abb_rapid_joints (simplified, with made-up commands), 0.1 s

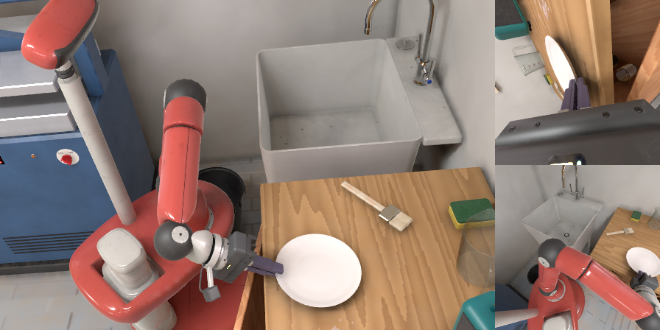R joints 62 17 -70 102 74 83 -16, -22 -495 317, 61 -58 -54, -39 38 -84, 2. Torso joints 195. Camera -397 -932 1211, 43 56 -71, 72 -69 -10
MoveAbsJ [62.0,16.5,-70.5,102.1,74.0,83.0,-15.8], v10, fine, tool0;
g_MoveTo 2.3;
Set_torso [195.0];

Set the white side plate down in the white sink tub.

MoveAbsJ [62.0,16.4,-70.5,101.7,73.9,83.1,-15.5], v20, fine, tool0;
g_MoveTo 0.4;
